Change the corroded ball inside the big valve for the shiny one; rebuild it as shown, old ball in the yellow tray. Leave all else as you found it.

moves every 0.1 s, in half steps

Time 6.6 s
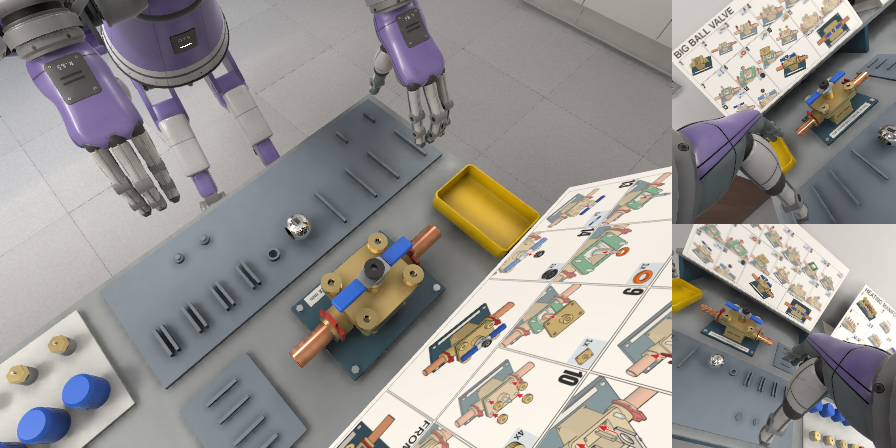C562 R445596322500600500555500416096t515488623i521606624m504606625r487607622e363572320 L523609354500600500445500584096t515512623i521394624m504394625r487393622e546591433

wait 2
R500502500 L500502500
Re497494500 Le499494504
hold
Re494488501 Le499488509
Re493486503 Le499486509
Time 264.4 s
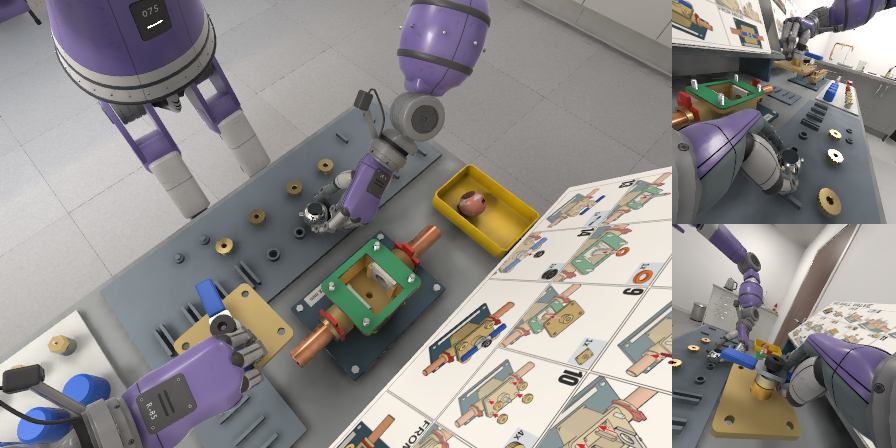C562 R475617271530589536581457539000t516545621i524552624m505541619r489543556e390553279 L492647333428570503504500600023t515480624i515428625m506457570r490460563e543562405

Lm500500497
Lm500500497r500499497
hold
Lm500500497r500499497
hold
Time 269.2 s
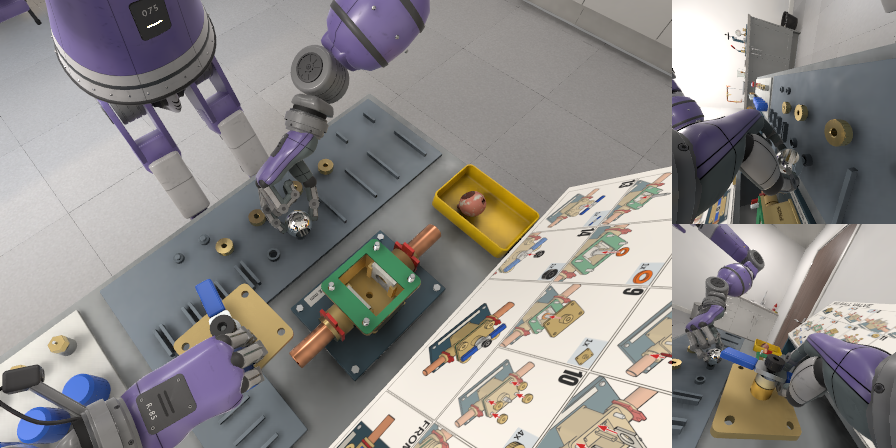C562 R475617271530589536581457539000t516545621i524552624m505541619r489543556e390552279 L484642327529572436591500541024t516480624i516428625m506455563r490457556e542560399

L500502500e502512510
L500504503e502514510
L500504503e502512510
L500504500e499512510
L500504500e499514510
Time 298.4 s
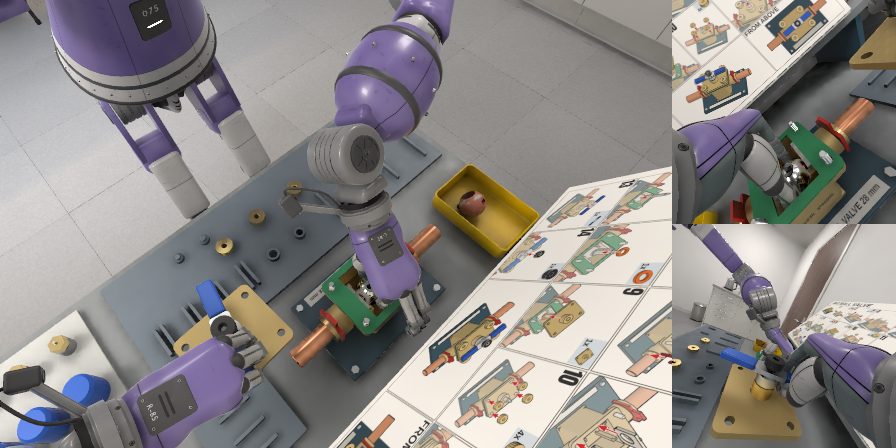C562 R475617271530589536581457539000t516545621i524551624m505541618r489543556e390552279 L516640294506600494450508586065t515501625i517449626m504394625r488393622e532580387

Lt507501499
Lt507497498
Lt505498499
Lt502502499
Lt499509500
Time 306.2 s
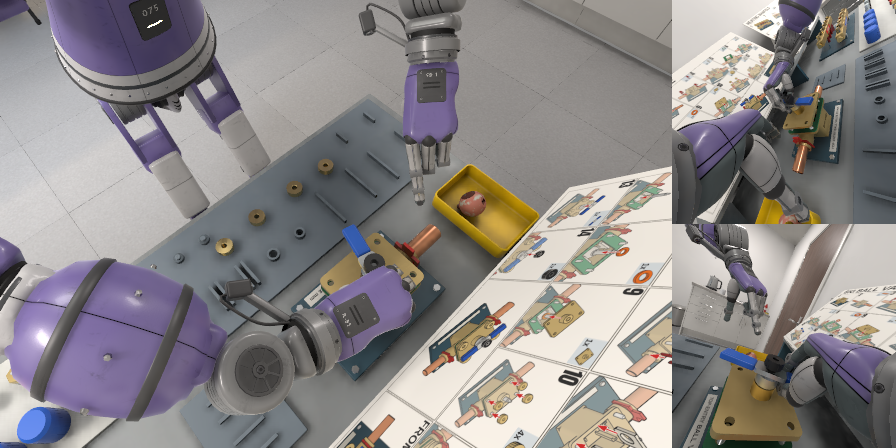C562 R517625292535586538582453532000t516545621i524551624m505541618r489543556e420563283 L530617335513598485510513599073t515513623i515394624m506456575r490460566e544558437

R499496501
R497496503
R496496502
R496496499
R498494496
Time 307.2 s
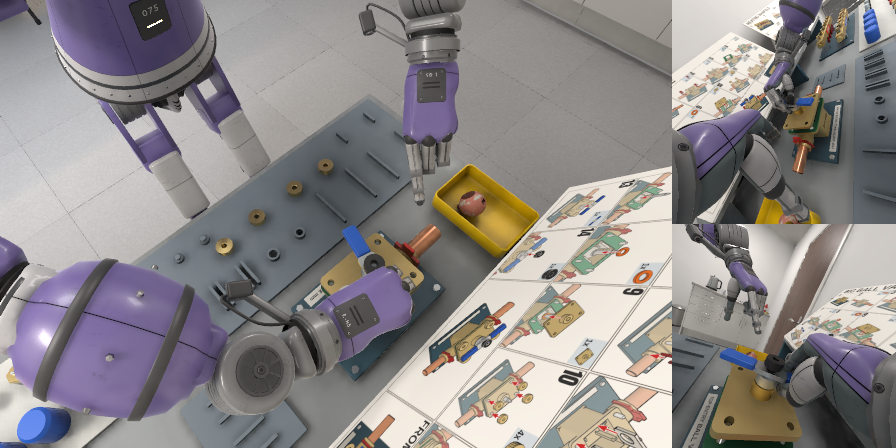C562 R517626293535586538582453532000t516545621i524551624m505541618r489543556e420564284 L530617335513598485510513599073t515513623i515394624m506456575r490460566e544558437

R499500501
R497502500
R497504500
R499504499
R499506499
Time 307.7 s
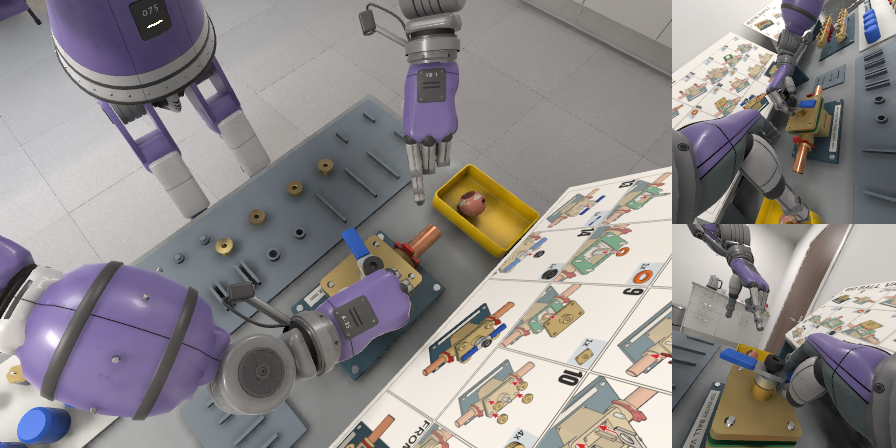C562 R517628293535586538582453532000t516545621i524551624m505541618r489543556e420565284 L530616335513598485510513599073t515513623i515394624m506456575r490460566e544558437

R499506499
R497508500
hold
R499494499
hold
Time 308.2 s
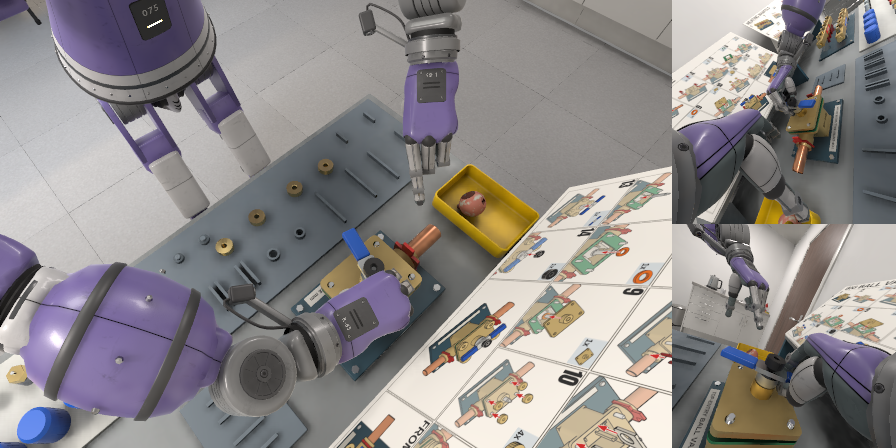C562 R517628292534586538582453532000t516545621i524551624m505541619r489543556e421566284 L530617335513598485510513599073t515513623i515394624m506456575r490460566e544558437

hold
hold
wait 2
R500494500500496500500
R501494501500486500500
R503494503500480500500
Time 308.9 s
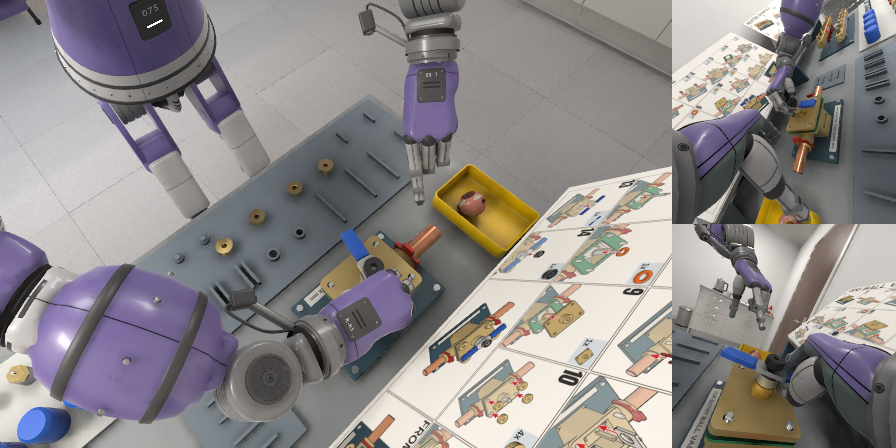C562 R518628293533586540580452537000t516545621i524552624m505541619r489543555e423566285 L529616335513598485510513599073t515513623i515394624m506456575r490460566e544558437

R501498501
R500500500
R497504500
R497506500
hold
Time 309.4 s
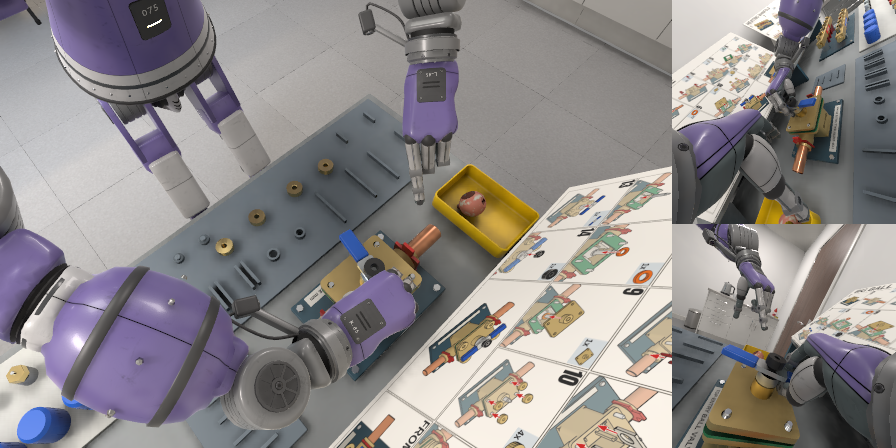C562 R518629293532586541578452540000t516546621i524552624m505541619r489543555e426567287 L529616335513598485510513599073t515513623i515394624m506456575r490460566e544558437

R500494500501500501500
hold
hold
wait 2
R499496499
R497496497500504500500
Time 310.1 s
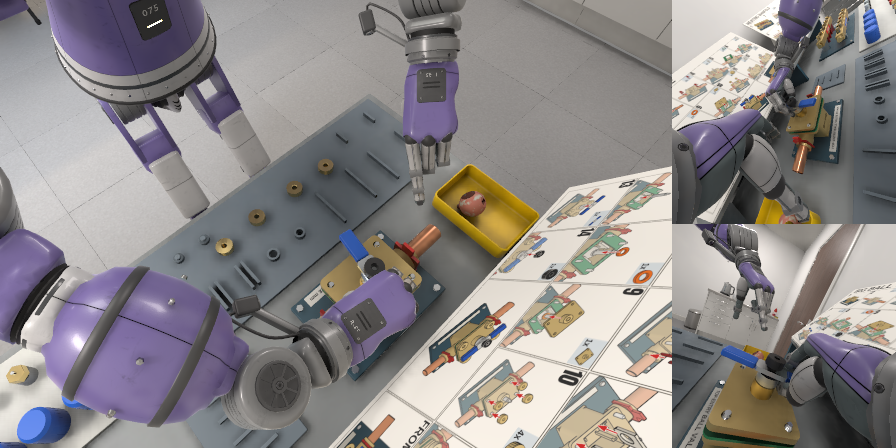C562 R518628293531586541578452539000t516546621i524552624m505541619r489543555e426567286 L530616335513598485510513599073t515513623i515394624m506456575r490460566e544558437

R496494496500514500500
R493494496499524501500
R490494496499526501500
R491494498500520500500
R496498499
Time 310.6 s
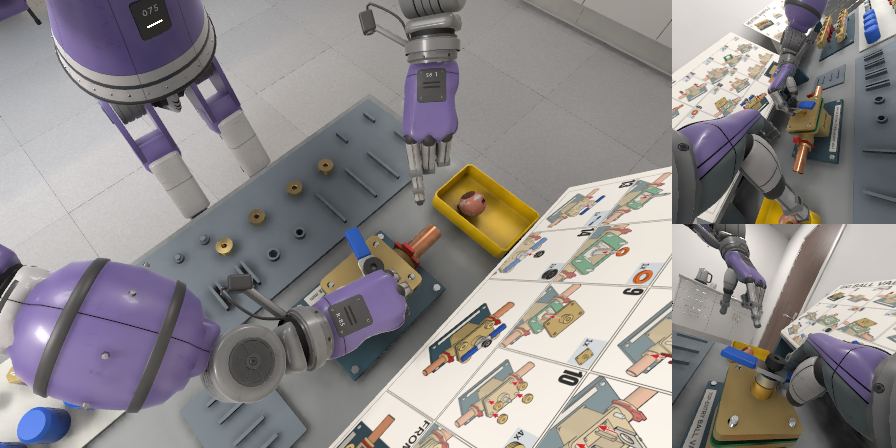C562 R517628292537586534584453527000t516546621i524552624m505541619r489543556e417565283 L530616335513598485510514599073t515513623i515394624m506456575r490460566e544558437

R499502499501504501500
R499506499
R497506500
R499494499
Rt500526486m499493495
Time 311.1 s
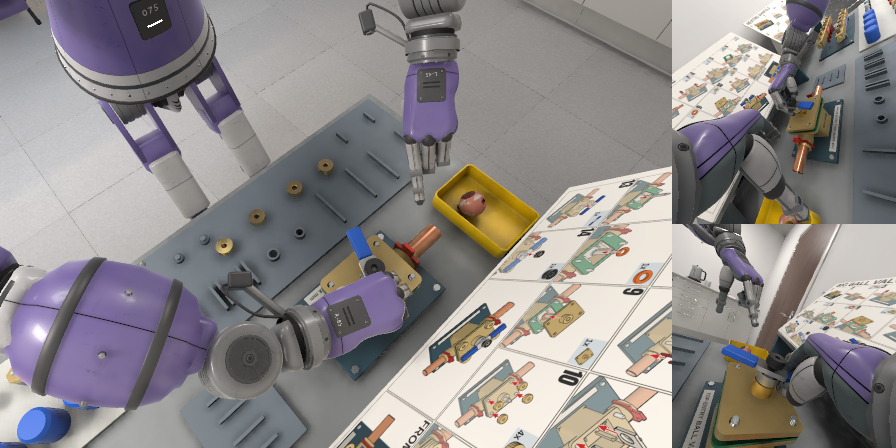C562 R517629292538586534585453524000t516546621i524552624m505541619r489543556e416565283 L530617335513598485510513599073t515513623i515394624m506456575r490460566e544558437

hold
hold
hold
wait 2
R501496501501490501500
R503496503501478501500
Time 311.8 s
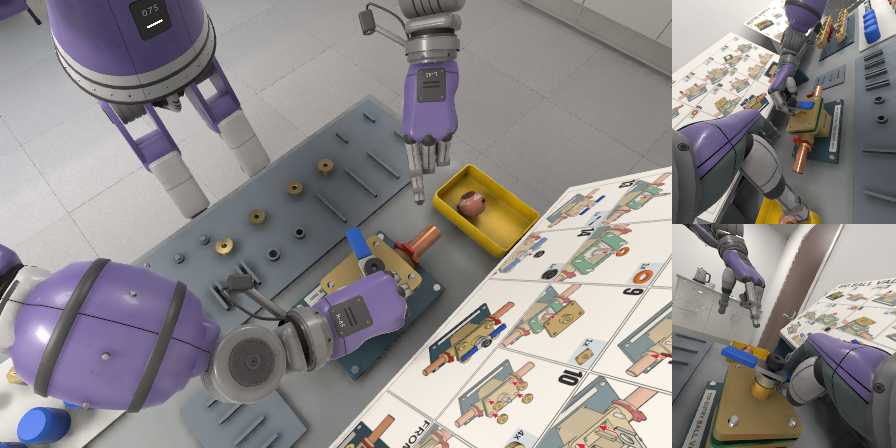C562 R517628292537586536584453528000t516546621i524552624m505541618r489543555e417565283 L529616335513598485510513599073t515513623i515394624m506456575r490460566e544558437

R504494504500472500500
R504494504500470500500
R504494504501470501500
R506494503501472501500
R503496503501482501500
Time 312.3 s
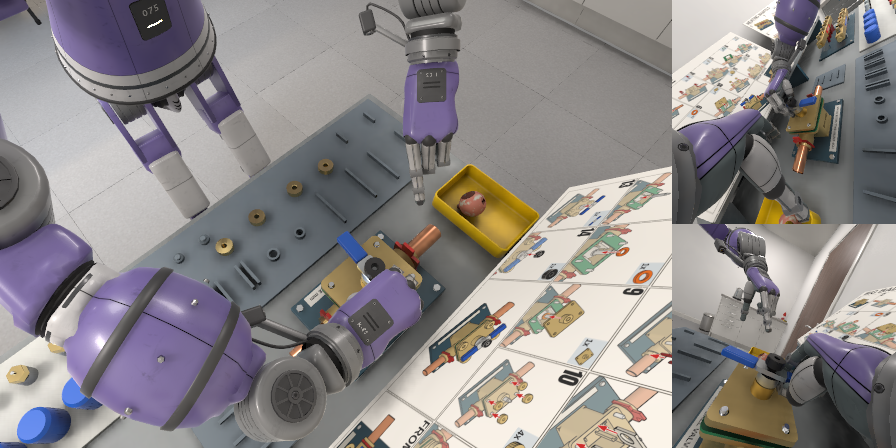C562 R519628293527586544574452548000t516546621i524552624m505541618r489543555e431569289 L530616335513598485510513599073t515513623i515394624m506456575r490460566e544558437

R499500501
R497502500
R497506500
R497506500499498501500
R499494499501500501500
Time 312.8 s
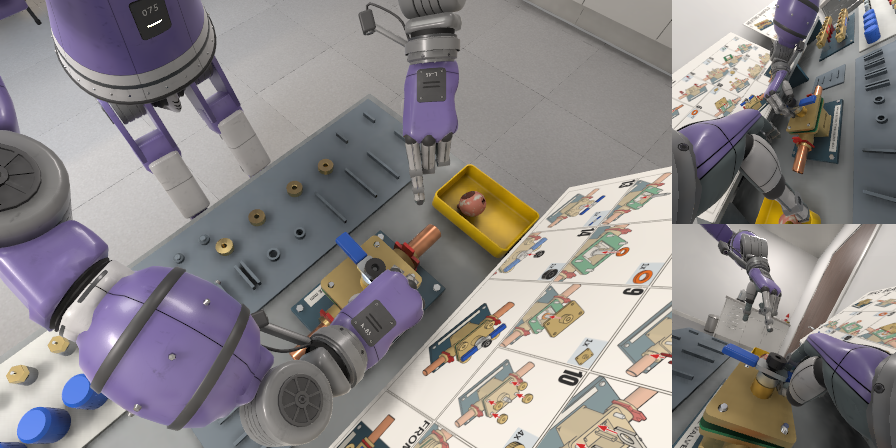C562 R519629294526586544573452549000t516546621i524552624m505541618r489543555e433570291 L530616335513598485510513599073t515513623i515394624m506456575r490460566e544558437

hold
Rm499494496
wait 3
R499498499
R499500499
R500504500
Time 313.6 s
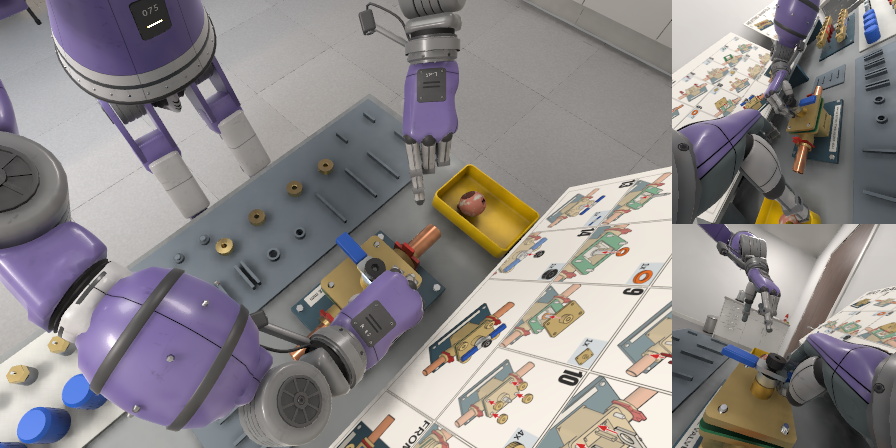C562 R519629293527585545573452548000t516546621i524552624m505541618r489543555e433570291 L530616335513598485510514599073t515513623i515394624m506456575r490460566e544558437

hold
R497504500
R497504500
hold
hold
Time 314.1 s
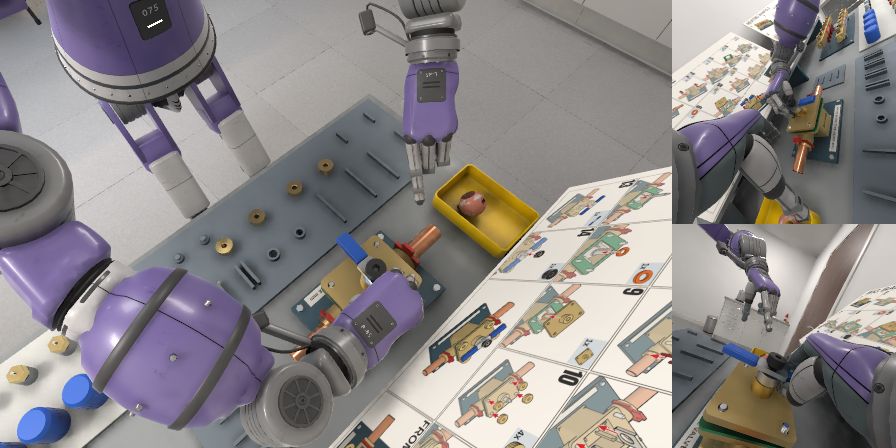C562 R519629293526585545574452548000t516546621i524552624m505541618r489543555e434570291 L530617335513598485510513599073t515513623i515394624m506456575r490460566e544558437

R497496500497498500500
R496492502
R497488500
R497486497500502500500
R497486497500508500500
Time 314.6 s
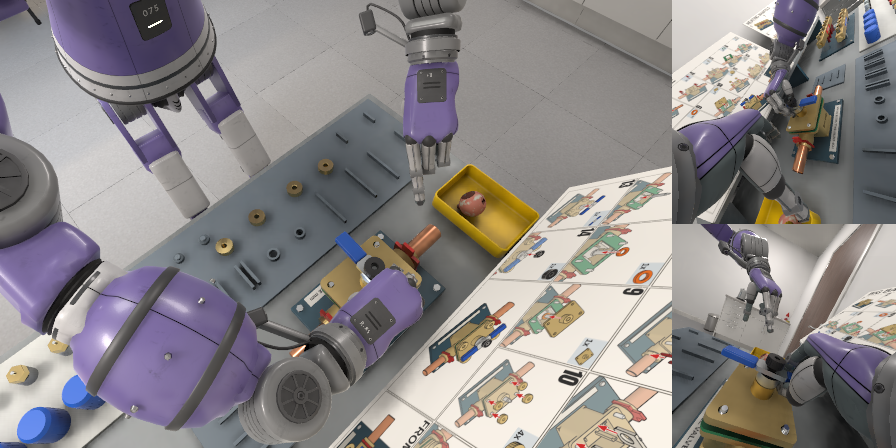C562 R518628294527586543574453548000t516546621i524552624m505540618r489543555e432569290 L530617335513598485510513599073t515513623i515394624m506456575r490460566e544558437

R496486496500516500500
R494486495503522500500
R493488493503524500500
R493490496500522500500
R493490496500522500500
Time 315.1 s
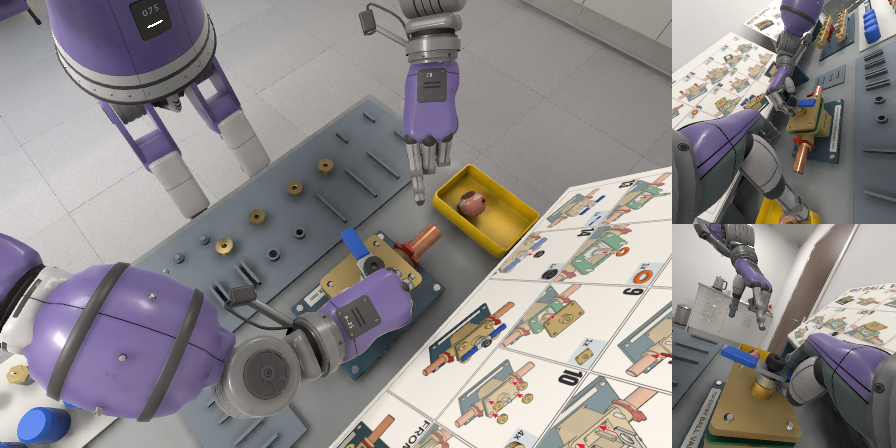C562 R517628293535586537581453534000t516546621i524551624m505540618r489543555e421566285 L530616335513598485510514599073t515513623i515394624m506456575r490460566e544558437

R494490497501516501500
R494490497501512501500
hold
hold
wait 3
R500492500
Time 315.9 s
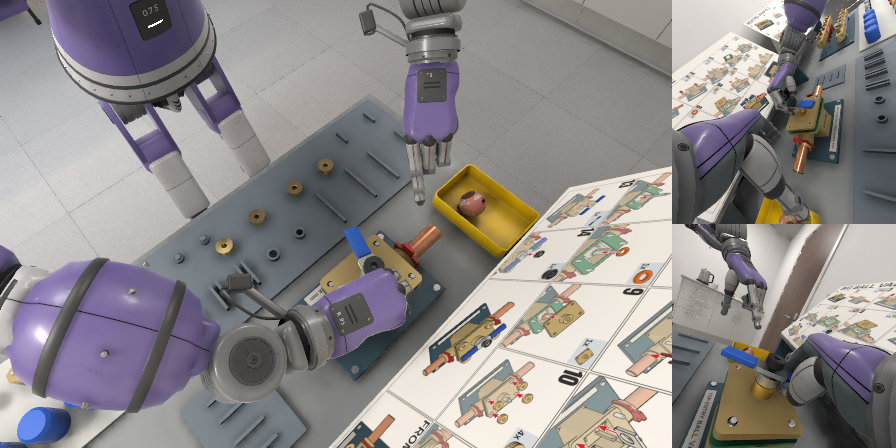C562 R517628292537586534584453528000t516546621i524551624m505540618r489543555e417565283 L530617335513598485510513599073t515513623i515394624m506456575r490460566e544558437

R503490500
hold
hold
R500494500
hold
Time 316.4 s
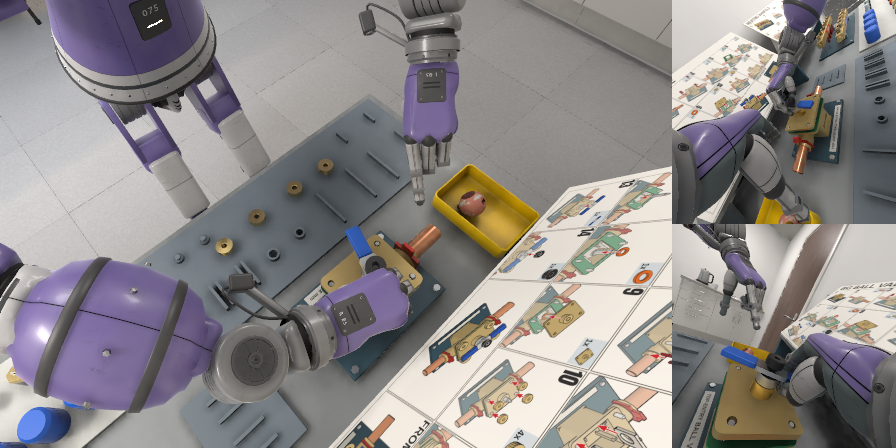C562 R518627292537586534584453528000t516546621i524551624m505540618r489544555e418565283 L530616335513598485510513599073t515513623i515394624m506456575r490460566e544558437

hold
hold
R499494501503500500500
R499494501503500494500
R497494500
R497494500
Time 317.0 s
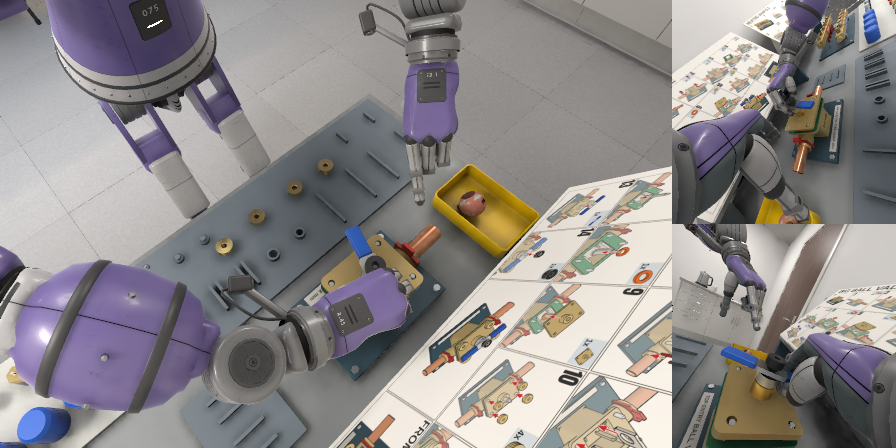C562 R518627292540585535582450528000t516546621i524551624m505540618r489544555e417567283 L530617335513598485510513599073t515513623i515394624m506456575r490460566e544558437

R499496501
hold
R500498500
hold
hold
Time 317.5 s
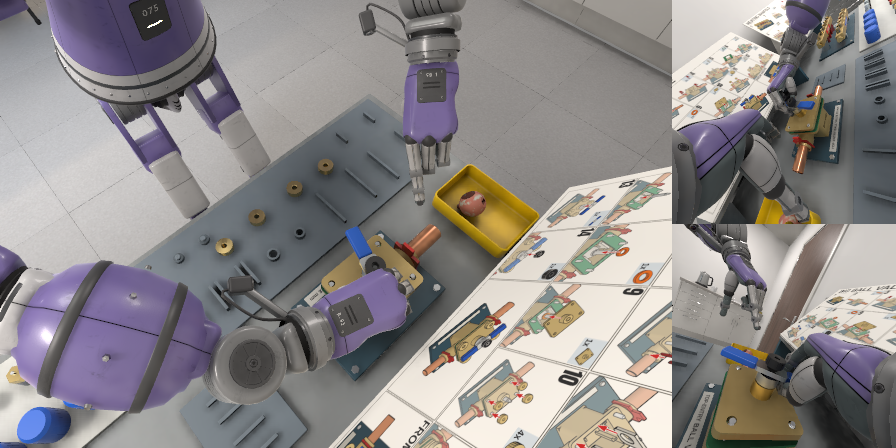C562 R518628292540585535582450528000t516546621i524551624m505540618r489544555e417567283 L530616335513598485510513599073t515513623i515394624m506456575r490460566e544558437

hold
R499496501
hold
R496496502
R496494499
R497496497
R500496497
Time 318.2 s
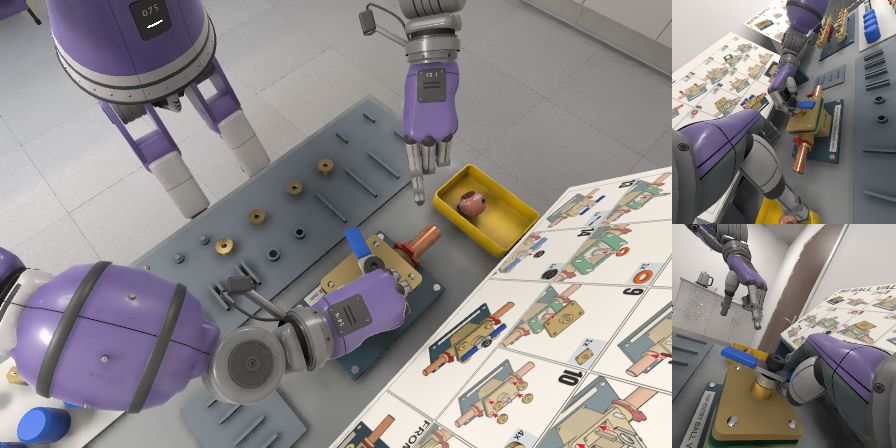C562 R517628292540585535582450528000t516546621i524551624m505540618r489544555e417567283 L530616335513598485510513599073t515513623i515394624m506456575r490460566e544558437

hold
R501496501
hold
hold
R497498500
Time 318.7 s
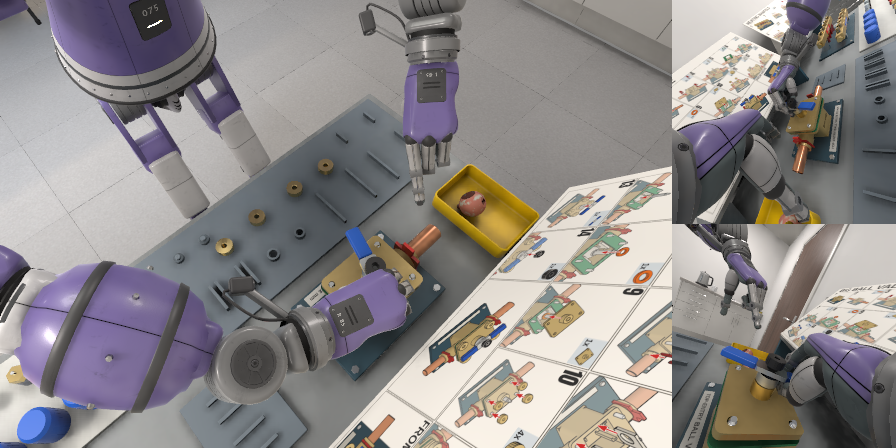C562 R518629293540585535582450528000t516546621i524551624m505540618r489544555e417567284 L530617335513598485510513599073t515513623i515394624m506456575r490460566e544558437

R497500500
R499500499
R499498499
hold
hold
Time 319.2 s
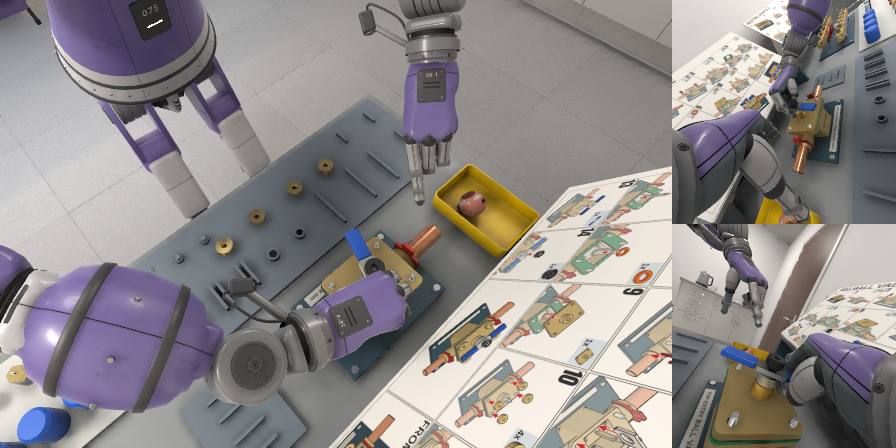C562 R518630292540585535582450528000t516546621i524551624m505540618r489544555e417568284 L530616335513598485510513599073t515513623i515394624m506456575r490460566e544558437

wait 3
R500498500
R497500500501502501500
R493498499501516501500
R491498498501530501500
R489498498500538500500
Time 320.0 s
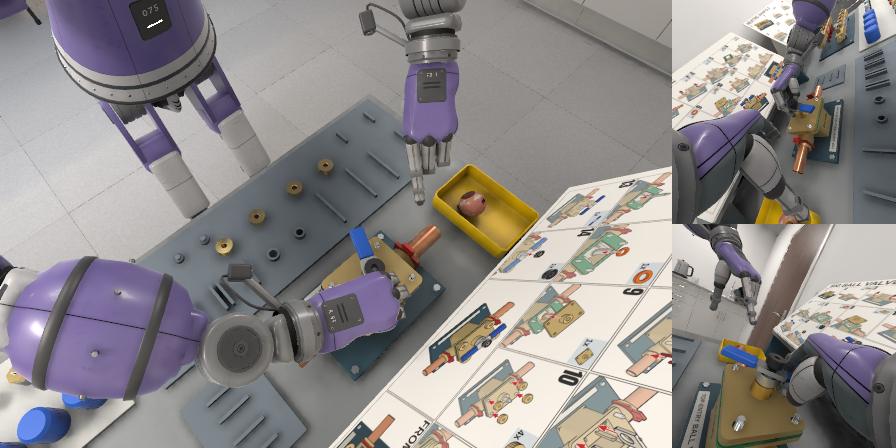C562 R517630292544585530585450518000t516546621i524551624m505540618r489544555e412568283 L530617335513598485510513599073t515513623i515394624m506456575r490460566e544558437

R489498498500538500500
R490498499501538501500
R490498499501538501500
R489498501500538500500
R489498503500538500500
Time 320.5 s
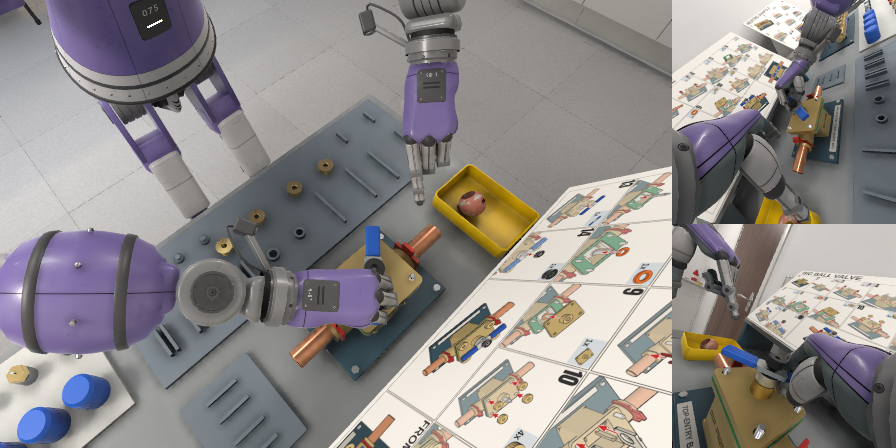C562 R514630291552585511585450485000t516546621i524551624m505540618r489544555e400575283 L529617335513598485510513599073t515513623i515394624m506456575r490460566e544558437

R489498503501538501500
R490498502501540501500
R492498503500540500500
R490498505500538500500
R490498505501538499500
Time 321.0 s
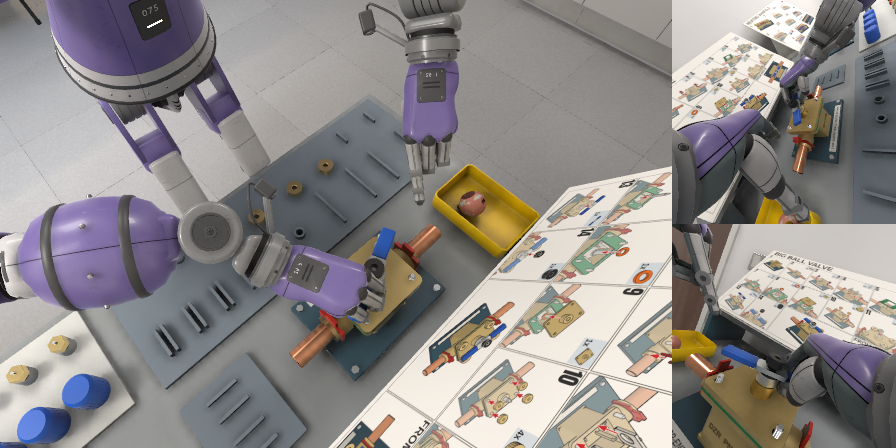C562 R512630290552585494576451458000t516546621i524551624m505540618r489544555e396587288 L529616335513598485510513599073t515513623i515394624m506456575r490460566e544558437

R492498506501540499500
R492498506500538500500
R493498507500538500500
R493498510500540500500
R493498510500540500500
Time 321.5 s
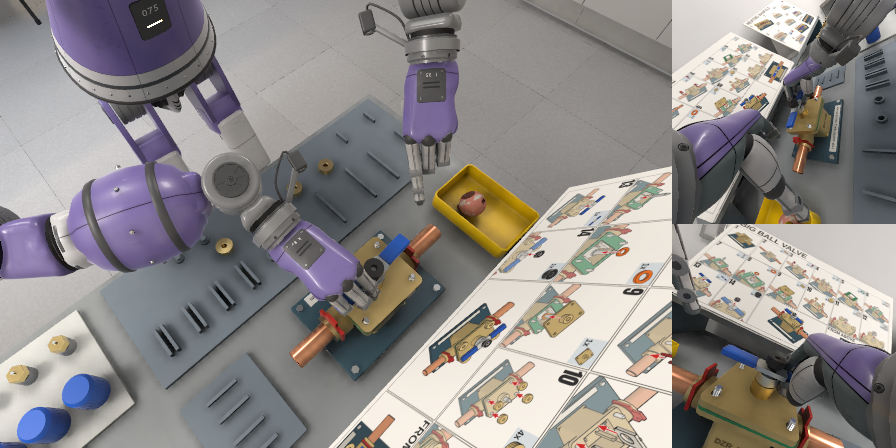C562 R509630291546585475554451431000t516546621i524551624m505540618r489544555e401597294 L529616335513598485510513599073t515513623i515394624m506456575r490460566e544558437

R495498509500538500500t500527486m499495497
R495498509500534500500
R500498506500514500500
R503498500500490500500
R504498496500476500500
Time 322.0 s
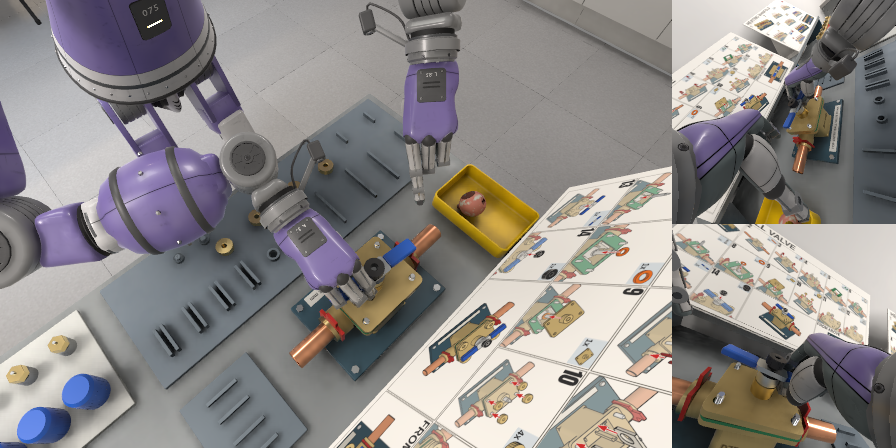C562 R508630292542585469546451426000t516546621i524552624m505540619r489544555e406601299 L529616335513598485510513599073t515513623i515394624m506456575r490460566e544558437

R504498496500476500500
R503496500501486499500
R501496501501494499500
hold
hold
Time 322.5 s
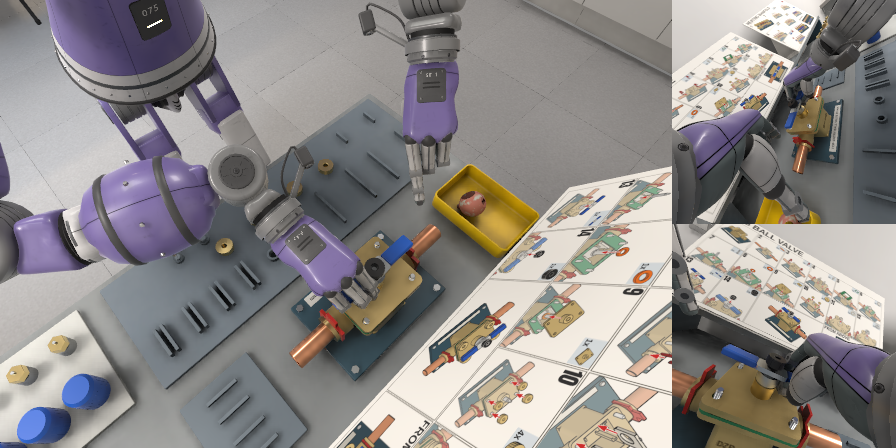C562 R509630291545585473552451430000t516546621i524552624m505540619r489543555e403599296 L529617335513598485510513599073t515513623i515394624m506456575r490460566e544558437

R500502500503500503500t499521490i495483492m499496497
R500500500508502510500t500507497i498494498m500498499
R500496503512502514500t500499500i500501500m500501500
R499496504514502515500t500499500
R499494501517502518500t500499500i500501499m500502500e518478486
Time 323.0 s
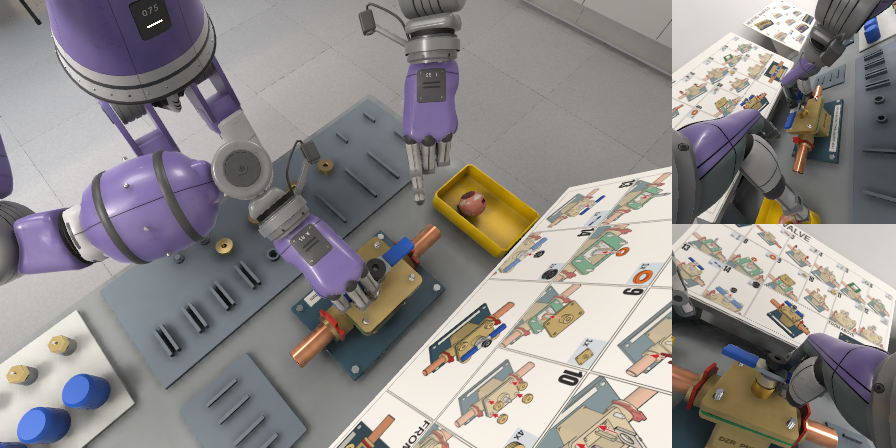C562 R509630292536591480555462426000t517544621i524554625m505541619r489543556e405598295 L530617335513598485510513599073t515513623i515394624m506456575r490460566e544558437

R499490501517502520500t499498500i500501500m500503501r500501500
R499484501517502520500t499493501i500505500m501510502r500500502
R497480500517502520500t498483502i500513501m501525505r501497504
R497476500514502518500t498478502i499515501m502531505r501497507
R497472500511502515500t498479501i499510501m501520504r501498507
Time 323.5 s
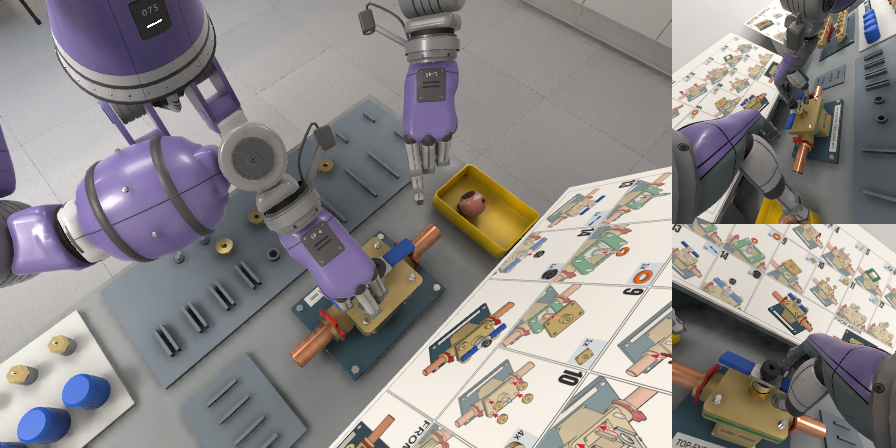C562 R508626292521597492559481421024t515527624i524566625m506565623r490541560e411592292 L529616335513598485510513599073t515513623i515394624m506456575r490460566e544558437

R499464501506500508500t500493501m500506502r500500505
R500456500t500503500m500498501r500500503
R500458500
R500464500t500504500r500500501e507480490
R500480500
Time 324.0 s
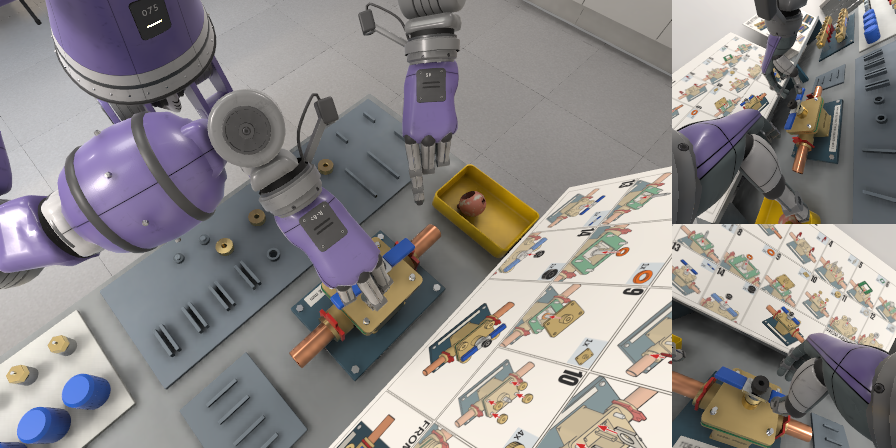C562 R507616293517598494559485421032t515523624i524570626m507570625r490540565e414587290 L529617335513598485510513599073t515513623i515394624m506456575r490460566e544558437

hold
R500498500
R500498500
hold
Rt500496501i500505501m499496498
Rt500486502i498517502m498483486
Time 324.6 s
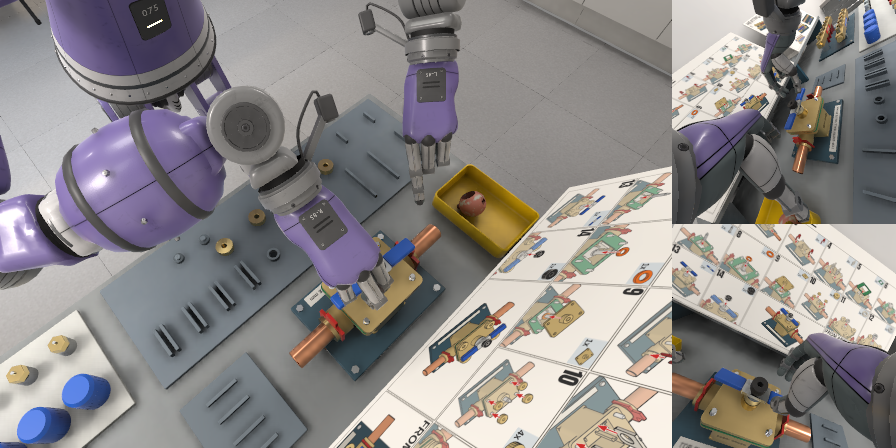C562 R507615293517598494559485421033t515523625i524571626m507569625r490540566e414586290 L529616335513598485510513599073t515513623i515394624m506456575r490460566e544558437

Rt500474501i496528500m499474467
Rt500471498i494528497m500481462
Rt500479496i493518496m501493471
Rm501499482
Ri498502499
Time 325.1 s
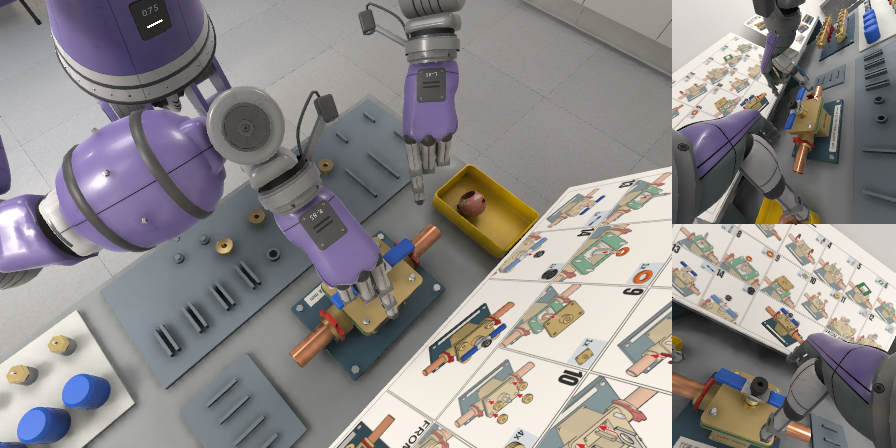C562 R507615293517598494559485421069t515491624i516605624m506544581r490540566e414586290 L529616335513598485510513599073t515513623i515394624m506456575r490460566e544558437

Rm500499495
Rm500500498
hold
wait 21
R493502502496486502500t500511502i500496501 L493500493501510501500t500490502i500504502
R485502502490472505500t500516502i500490501 L486500485504518501500t500484502i500510502
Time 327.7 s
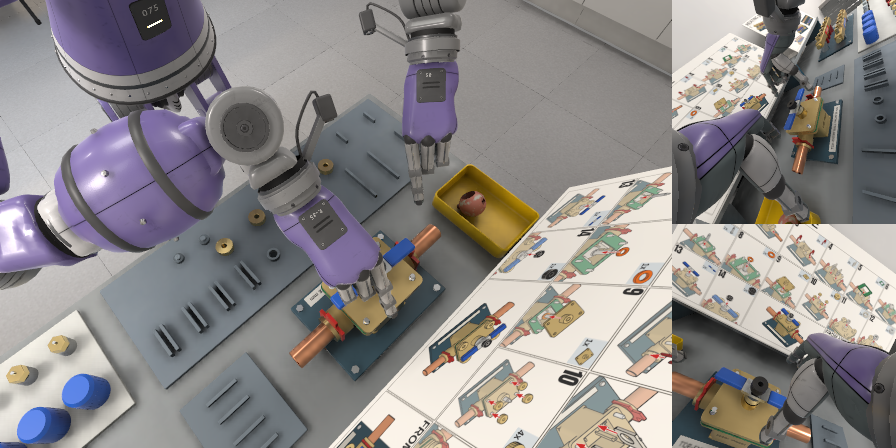C562 R507615293517598494562484423068t515491623i515602625m506544574r490540566e413586289 L529617335512598485513513598070t515510623i515396624m506456575r490460566e544558437

R482502502488466505500t500516501i500488500 L485498481506522503500t500484501i500511501
R482502502489466503500t500512500i500492499 L485500484506524503500t500488500i500513500
R482504502489468503500t500512500i500491500 L485500484506522503500t500490500i500511500
R482502502488468505500t500507500i500489500 L485500484506522503500i500512500
R482502502488466505500t500505500i500495500 L483500482506522503500t500494500i500505500
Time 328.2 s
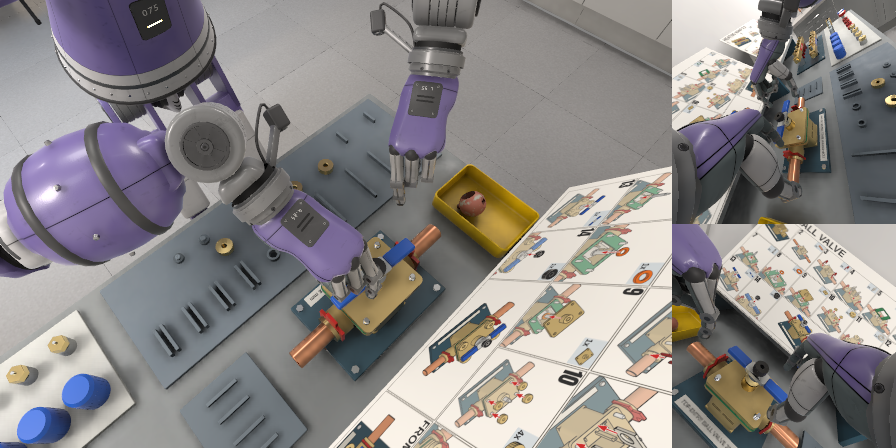C562 R502616293516598487583480448037t515513624i515584626m506544574r490540566e403583286 L524616330508599489532508594039t515489625i515416625m506456575r490460566e545556429

R482502502490466505500i500496500 L483500482506522503500i500505500
R480504504490466505500t500504500i500495500e465476488 L485500484507522501500t500496500i501505500m500500499r500500499
R480502504489466503500t501518497i501480497m500500498r500500498 L485500484507524501500t501483498i502518498m500500497r500500498
R483502504489466503500t500504500i500495500m500499500r500500501 L485500484506522503500t500499500i500503500m501500500r500499500
R483504504489466503500t500495500i500505500m500500501r500500501 L484502485506522503500t499504500i499495500m500500501r500500501
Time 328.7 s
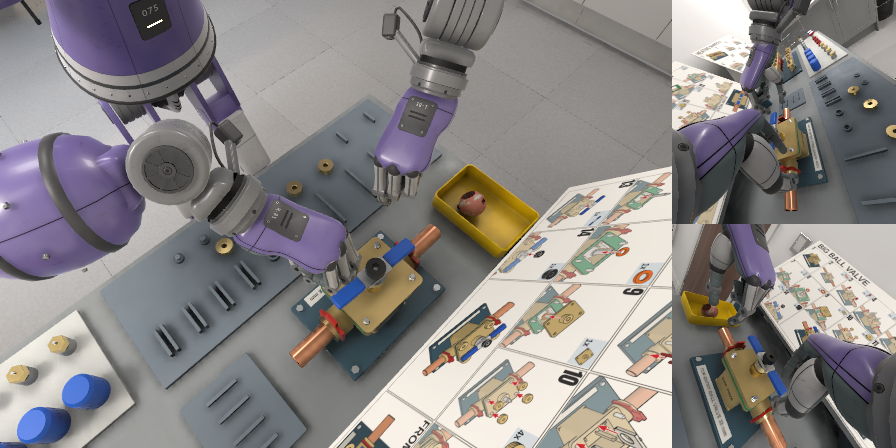C562 R497616294517597482596480479017t515525623i516569624m506543573r490540565e394578284 L520616326504600493551504586019t516477624i516430625m506456573r490460565e546557420

R482504502488466505500i499510501 L484504488506522503500r500500501
R480502501488466505500 L484502491506524503500t500504500
R482502502490466505500 L485502492506524503500
R480504504490466505500 L484504494506522503500e497500470
R482502502488468505500 L483504495506516503500
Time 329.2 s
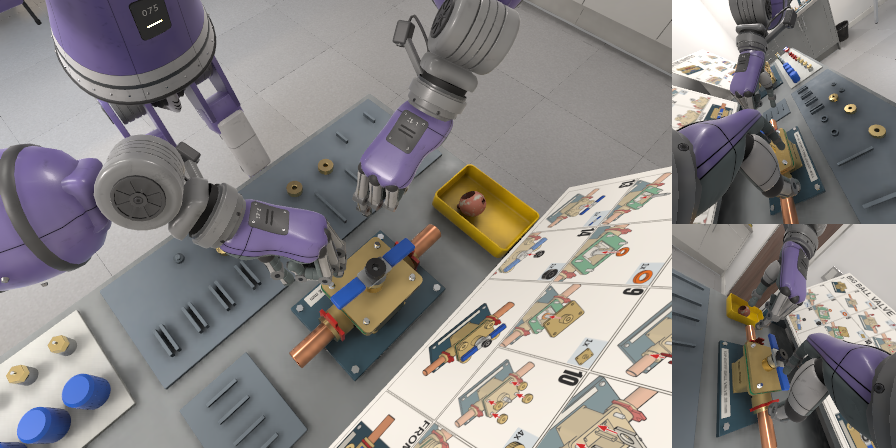C562 R492617295519595477598483512032t515515624i515579625m506544575r490540566e387573282 L516617324501600498568501573032t515486624i515421625m506456574r490460566e545558412

R482502502488468505500 L480504498504512501500
R482504502488466505500 L472510504501504501500
R482504505490466505500 L462514512500496500500
R482504505490466505500 L459520525500492500500
R482504505488466505500 L454522536500490500500
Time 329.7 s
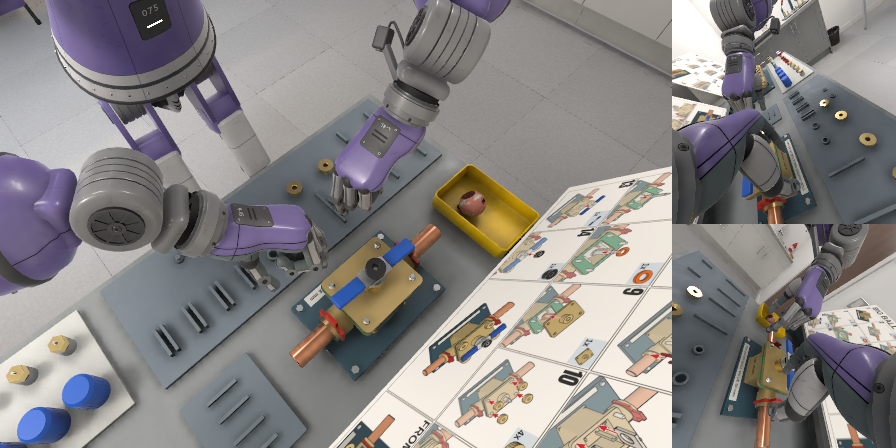C562 R487618296523594473590490543032t515515624i515579625m506544575r490540566e383567281 L507620326500600500570500571032t515486624i515421625m506456574r490460566e545559411

R485506505488466505500e496478496 L451526542500490500500
R483506507488466505500 L449526545500490500500
R482506505490470505500 L449528545500488500500e501504523
R476510508492476503500 L450526544500488500500e501506520
R461518519496486502500 L453526541501490501500
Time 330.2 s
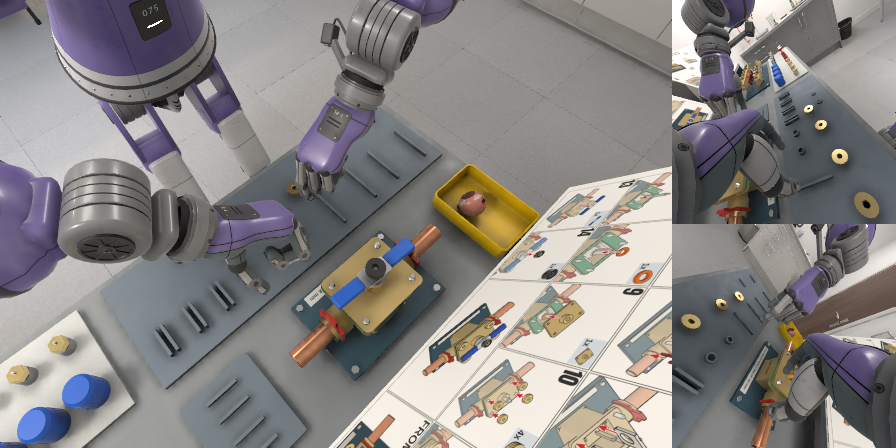C562 R483620297527592471576498565032t515515624i515579625m506544575r490540566e381564281 L496627336501600500563500578032t515486624i515421625m506456574r490460566e545560418

R446528533 L453528541501492501500
R433540545 L461530532500494500500
R426548555 L471532523500496500500
R422552559 L478536515
R424554561 L481538512
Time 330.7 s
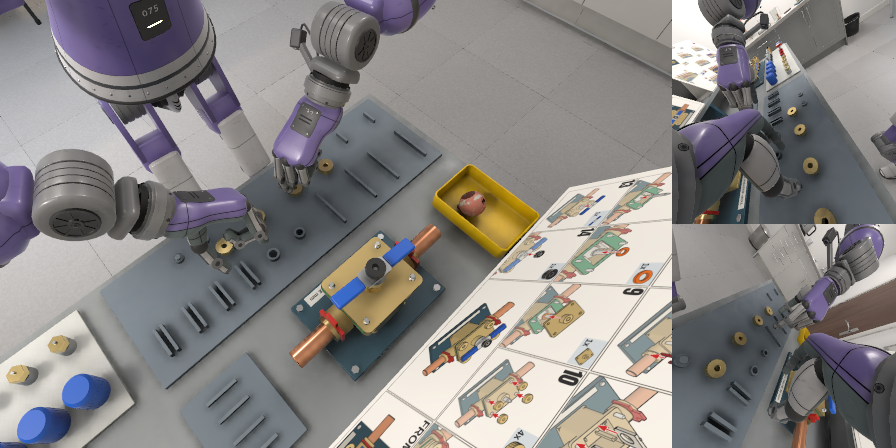C562 R465630309528591471573500568032t515515624i515579625m506544575r490540566e367567286 L485636345500600500558500581032t515486624i515421625m506456574r490460566e544567421

R433554553 L483538509
R448552542 L485536508
R465550530 L486530506
R482540517 L490522505
R493524507
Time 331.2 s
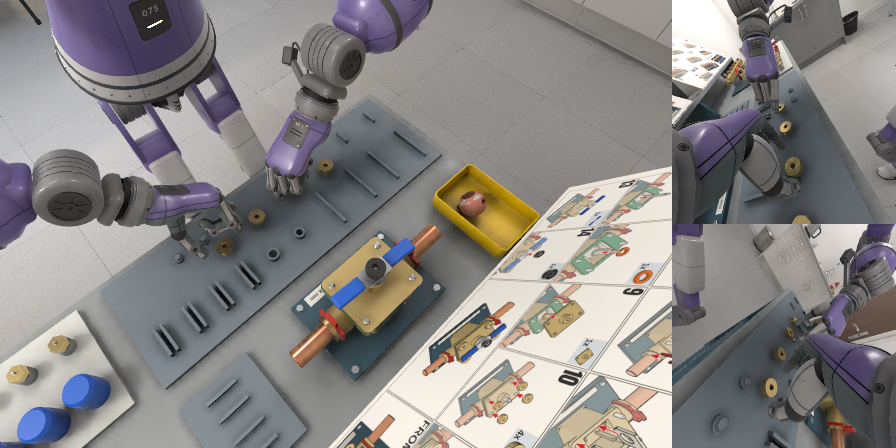C562 R453643319528591471573500568032t515515624i515579625m506544575r490540566e359572291 L481644347500600500558500581032t515486624i515421625m506456574r490460566e542574420

R499508501
hold
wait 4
R501502499 L501502499
hold
hold
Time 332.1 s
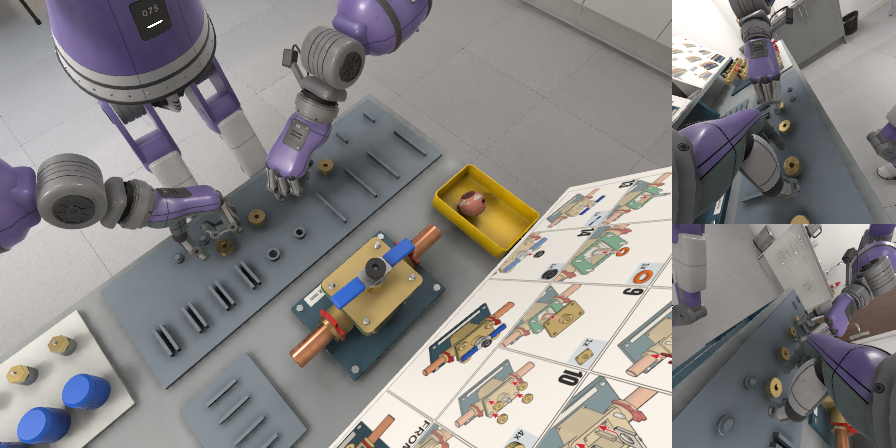C562 R453645320528592471573500568032t515515624i515579625m506544575r490540566e359572291 L481645347500600500558500581032t515486624i515421625m506456574r490460566e542574420

hold
R500508500t500505500i500495500 L500510500t500494500i500505500
R500518500 L500518500
R500520500t500505500i500495500 L500518500t500494500i500505500
R500514500t500504500i500495500e507502498 L500514500t500496500i500505500
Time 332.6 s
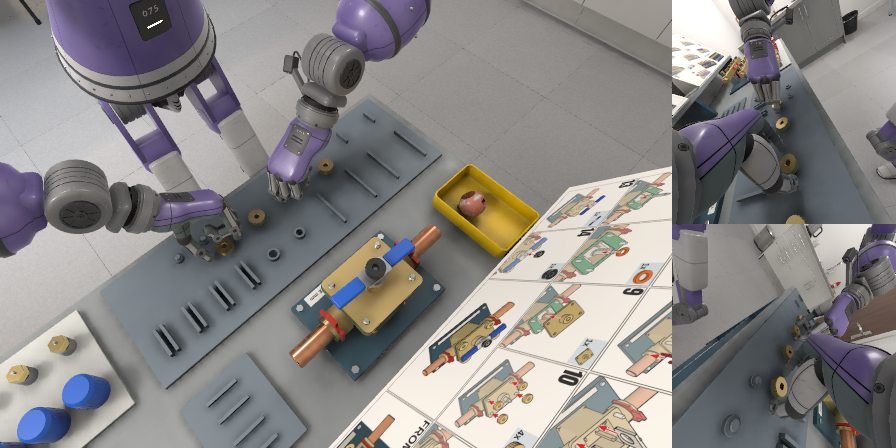C562 R453648320528592471573500568025t515519624i515574625m506544575r490540566e360574291 L481648347500600500558500581025t515480624i515425625m506456574r490460566e542576420

R500508500i500495500 L500508500t500496500
Rt500503500i500495500 Lt500496500i500504500
Rt500503500i500495500 Lt500496500i500504500
Rt500503500i500495500 Lt500496500i500504500
Rt500503500i500495500 Lt500496500i500504500
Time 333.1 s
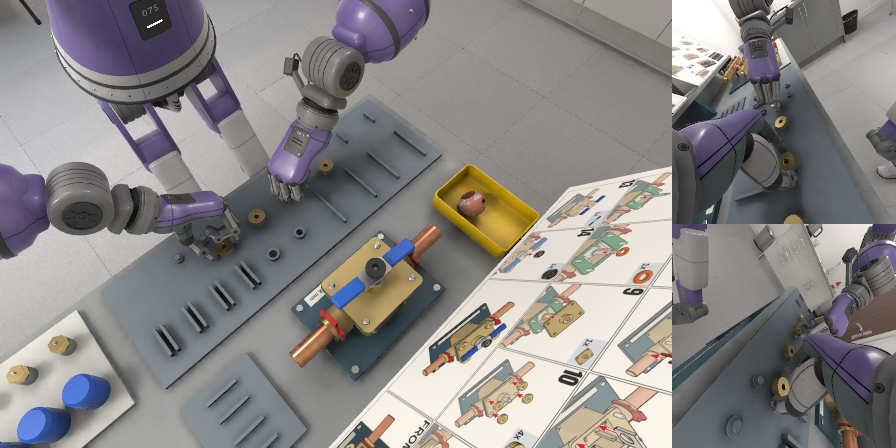C562 R453649320528592471573500568017t515524624i515567625m506544574r490540566e361574291 L481649347500600500558500581016t515474625i515431625m506456574r490460566e541576420

Rt500504500i500495500 Lt500496500i500504500
Rt500504500i500499500 Lt500495500i500505500
Ri500496499m500500499 Lt500497499i500503499
Rt501509498i502489497m500500497r500500497 Lt500490497i501509497m500500498r500500498
Rt502515495i503483494 Lt501484495i502515495m500500497r500500497
